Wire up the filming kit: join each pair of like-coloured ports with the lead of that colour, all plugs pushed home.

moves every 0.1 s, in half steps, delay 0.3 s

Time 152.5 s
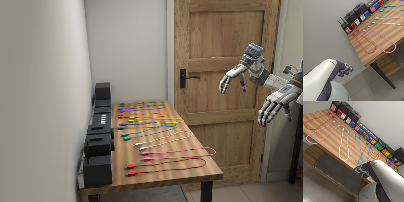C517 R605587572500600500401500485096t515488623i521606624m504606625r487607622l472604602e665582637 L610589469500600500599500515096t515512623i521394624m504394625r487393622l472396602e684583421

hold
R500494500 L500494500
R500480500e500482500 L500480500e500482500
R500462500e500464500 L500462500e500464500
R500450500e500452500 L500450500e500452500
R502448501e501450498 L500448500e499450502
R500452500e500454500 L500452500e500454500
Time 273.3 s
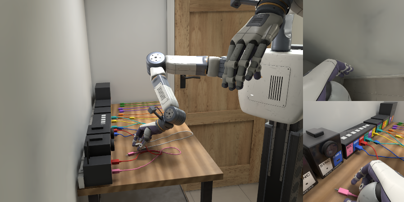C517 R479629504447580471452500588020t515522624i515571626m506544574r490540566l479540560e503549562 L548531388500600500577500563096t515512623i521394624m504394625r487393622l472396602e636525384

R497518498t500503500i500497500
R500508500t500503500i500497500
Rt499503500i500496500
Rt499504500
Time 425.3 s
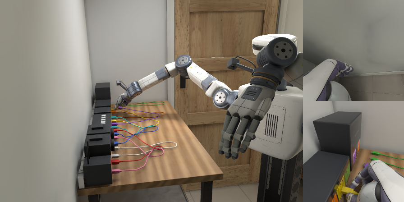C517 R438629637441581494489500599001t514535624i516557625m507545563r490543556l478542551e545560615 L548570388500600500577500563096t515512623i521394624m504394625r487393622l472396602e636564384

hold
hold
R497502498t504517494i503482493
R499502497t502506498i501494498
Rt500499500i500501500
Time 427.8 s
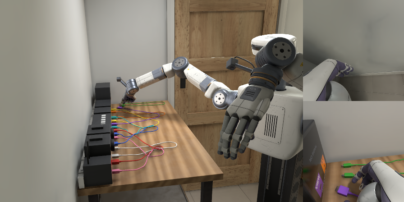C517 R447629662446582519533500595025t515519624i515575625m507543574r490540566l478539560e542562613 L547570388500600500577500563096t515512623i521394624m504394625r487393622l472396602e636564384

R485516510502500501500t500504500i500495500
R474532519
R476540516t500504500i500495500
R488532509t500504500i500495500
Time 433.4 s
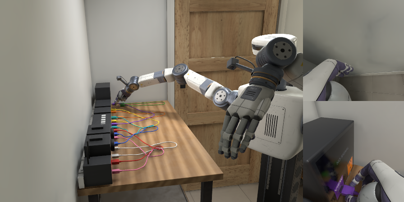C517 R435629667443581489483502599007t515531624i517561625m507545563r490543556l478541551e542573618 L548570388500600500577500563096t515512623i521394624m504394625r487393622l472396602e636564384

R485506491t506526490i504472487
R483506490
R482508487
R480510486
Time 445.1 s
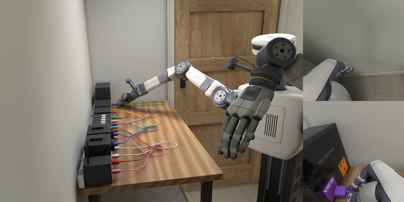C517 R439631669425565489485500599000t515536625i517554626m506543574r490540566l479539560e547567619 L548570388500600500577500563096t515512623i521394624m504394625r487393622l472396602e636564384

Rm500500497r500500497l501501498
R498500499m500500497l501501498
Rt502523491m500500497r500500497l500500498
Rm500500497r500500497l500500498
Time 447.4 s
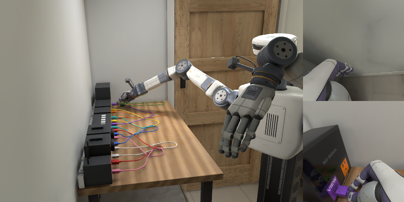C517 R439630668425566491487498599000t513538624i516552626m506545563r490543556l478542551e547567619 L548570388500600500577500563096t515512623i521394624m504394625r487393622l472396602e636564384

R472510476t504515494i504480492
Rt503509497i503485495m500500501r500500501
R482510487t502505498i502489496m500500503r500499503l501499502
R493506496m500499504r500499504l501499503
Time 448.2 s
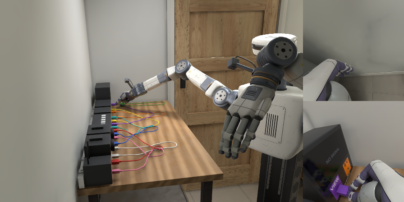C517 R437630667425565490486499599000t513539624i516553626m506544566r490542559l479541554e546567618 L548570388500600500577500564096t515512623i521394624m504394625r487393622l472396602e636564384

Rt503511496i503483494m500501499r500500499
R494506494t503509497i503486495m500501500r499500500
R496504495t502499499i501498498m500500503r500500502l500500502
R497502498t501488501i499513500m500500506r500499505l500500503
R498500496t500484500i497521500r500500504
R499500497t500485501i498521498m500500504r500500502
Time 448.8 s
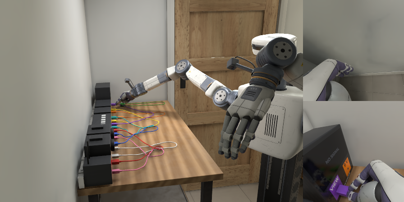C517 R437630667425565490486499599000t514539624i517553626m506544567r490542560l479541554e547567619 L548570388500600500577500564096t515512623i521394624m504394625r487393622l472396602e636564384

R504500500t500492500i498517497r500500502l500500502
R512496503i500504499
R521486503i500498501l500499501
R530468509501500498500r500499501
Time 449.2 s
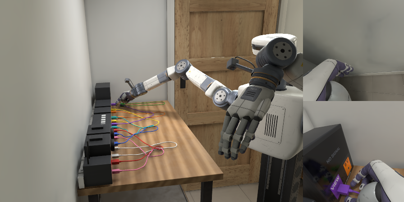C517 R437630666425565489485500599017t515525624i515569626m506544573r490541564l479540557e547566618 L548570387500600500577500564096t515512623i521394624m504394625r487393622l472396602e636564384

R539452517500500496500l500499500
R535454523501500491500t500501500l501499501e503440472
R522472530502500489500i500499500e494468480
R512490535502500489500
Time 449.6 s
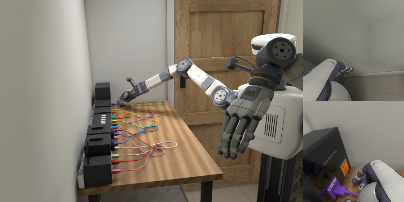C517 R441627667425566489485500599021t515522624i515572625m506544574r490541566l478540559e550563619 L547570388500600500577500563096t515512623i521394624m504394625r487393622l472396602e636564384

R508500537502500489500
R509500538500500488500
R510502541503500488500
R511520544502500485500
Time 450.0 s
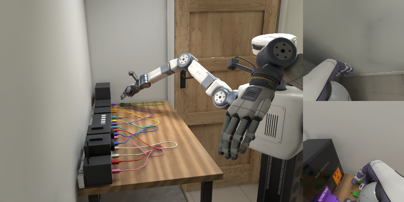C517 R447620673430570490485499599020t515523624i515571625m506544574r490540566l479539560e550556616 L548570387500600500577500564096t515512623i521394624m504394625r487393622l472396602e636564384

R509538547502500485500
R505542538502500489500
R502532524501500494500
R503516511
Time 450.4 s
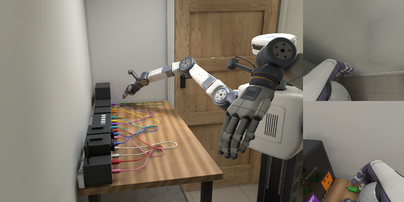C517 R449622682436576491485500599020t515523624i515571625m506544574r490540566l479539560e553565621 L548570387500600500577500563096t515512623i521394624m504394625r487393622l472396602e636564384

hold
hold
hold
R485518505503506499500t500504500i500495500
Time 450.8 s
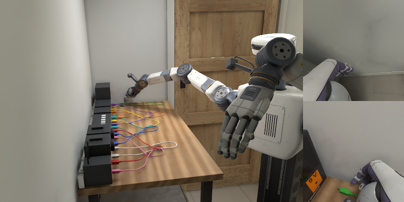C517 R450629687440580491485500599020t515523624i515571625m506544574r490540566l479539560e550573622 L547570388500600500577500563096t515512623i521394624m504394625r487393622l472396602e636564384

R472532508503510499500
R472540504500508500500t500504500i500495500
R485530502t500504500i500495500
R497516501t500504500i500495500
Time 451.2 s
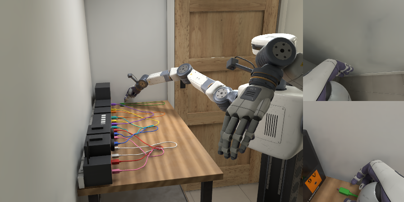C517 R449629688440580492487500599019t515524624i515570625m506544574r490540566l479539560e549574622 L548570388500600500577500563096t515512623i521394624m504394625r487393622l472396602e636564384

R502506501t500504500i500495500
Rt500504500i501495500
R498504499t500504500i501495500
Rt500504500i501495500
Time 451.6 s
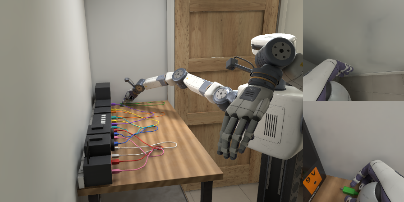C517 R445636689440580494490500600010t515529624i515564626m506544574r490540566l479539560e543580620 L547570388500600500577500563096t515512623i521394624m504394625r487393622l472396602e636564384

R500504500t499504500i500495500
Rt499503499i500496499
Rt500510497i502490496m500500498r500500498l500501498
Rt500517494i503483493m500500497r500500497l500500497
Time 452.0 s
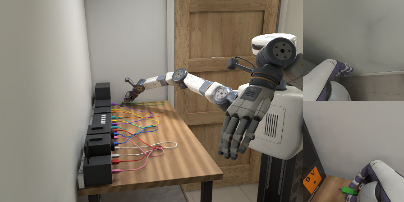C517 R446636689440580494490500600004t516532625i516559626m506544574r490540566l479539560e543580620 L548570387500600500577500563096t515512623i521394624m504394625r487393622l472396602e636564384

Rt501520493i503482493m500500497l501500497
Rt501520493i503482493m500500497r500500497l501500497
R500496500m500500497r500500497
R500480500m500500497l500500498
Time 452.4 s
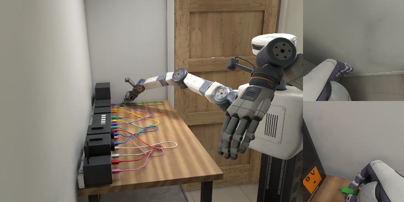C517 R446636688440580494490500600002t516533624i516556625m506544573r490540565l479539558e543580620 L548570387500600500577500563096t515512623i521394624m504394625r487393622l472396602e636564384

R500460496t501516495i502485494m500500497r500500497l500500498
R502440485t501510497i500490496m500500497l500500498
R505438461t501508498i499492497m500500497r500501497l500501498
R505450430t502508498m500500497l500501498
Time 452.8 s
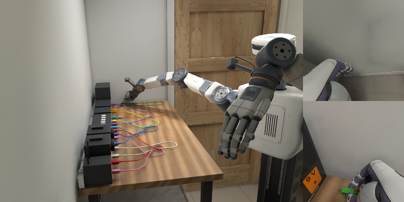C517 R446635688440580494490500600001t515534624i518556626m507544569r490540561l479539555e543579620 L547570388500600500577500563096t515512623i521394624m504394625r487393622l472396602e636564384

R507470404i501491497m500500497r500501498
R507488388t502510497m500501498l500501499e513406463
R505502386t501512496i502489496m500501498r499501499e505424461
R499512394t501514495i502487495l500501499e497448466
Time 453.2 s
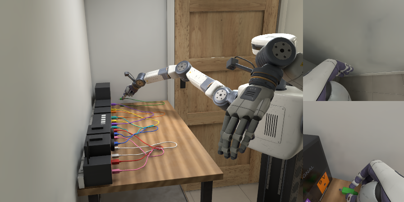C517 R446624681440580495490499600002t515534624i516557626m507544565r490541558l479540552e548566619 L548570388500600500577500563096t515512623i521394624m504394625r487393622l472396602e636564384

R490520412t502515495i503485494r500501499
R479528438t502513496i502487495r500501499
R473532463t501508498i501492497
R475528480r500501499
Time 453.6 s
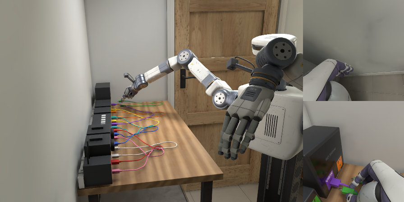C517 R447623659440580495490499600002t515534624i516557626m507545563r490541557l478541551e549550611 L548570387500600500577500563096t515512623i521394624m504394625r487393622l472396602e636564384

R484518492
hold
hold
hold
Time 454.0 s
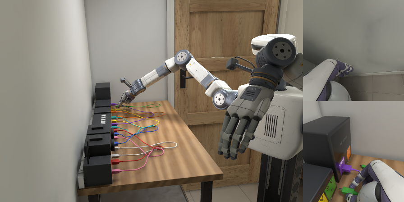C517 R443629649440580495490499600002t515534624i516557625m507545563r490542556l478542551e545552610 L547570388500600500577500563096t515512623i521394624m504394625r487393622l472396602e636564384

hold
R489500498
R481500496
R481502496
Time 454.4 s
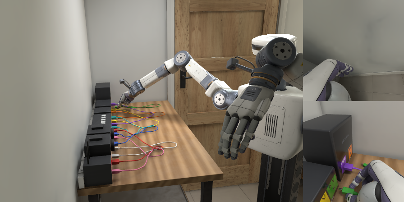C517 R442629649440580495490499600003t515533624i516557625m507545563r490543556l478542551e544553610 L548570388500600500577500563096t515512623i521394624m504394625r487393622l472396602e636564384

R488500497
R494498499
R497498498
R497502501
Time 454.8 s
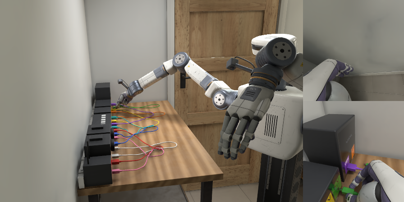C517 R439630649440580494490499600003t515533624i516557625m507545563r490543556l478542551e542555610 L547570388500600500577500563096t515512623i521394624m504394625r487393622l472396602e636564384

R497504501
R496502500
R494498499t503510497i502491497
R492500498t503512496i502489496
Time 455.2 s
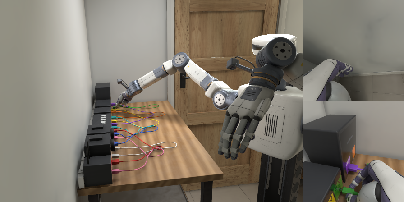C517 R438629649440580495490499600002t515534624i516557625m507545563r490543556l478542551e542555610 L548570388500600500577500563096t515512623i521394624m504394625r487393622l472396602e636564384

R492502498t503514496i502487496
Rt503515495i502485494
Rt504516494i503483493
Rt505518494i504480492
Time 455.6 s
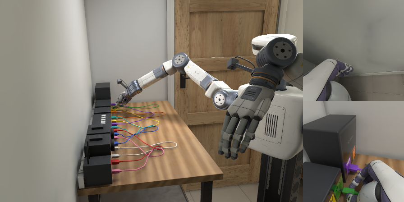C517 R438629649440580495490499600002t515534624i516557625m507545563r490543556l478542551e542556610 L548570388500600500577500563096t515512623i521394624m504394625r487393622l472396602e636564384

hold
hold
R494502494t505519492i498477489
R496502491t507520492i498475488
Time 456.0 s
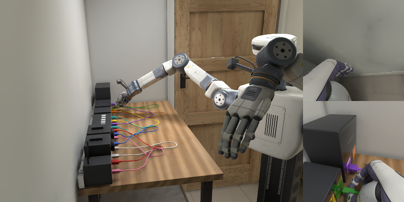C517 R438629649440580495491499600001t515535624i520557626m507545562r490543556l478542551e541556610 L548570388500600500577500563096t515512623i521394624m504394625r487393622l472396602e636564384

R495502490t508521492i499474487
R492502493t509522491i502475488
R490502497i505476490
R488504497
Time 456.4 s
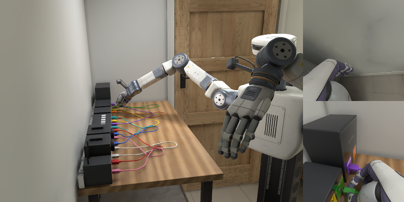C517 R437629648440580495490499600001t514536624i517557626m507545562r490543556l478542551e541556610 L548570388500600500577500563096t515512623i521394624m504394625r487393622l472396602e636564384

R486506496
R486506496
R486506496
R484506495
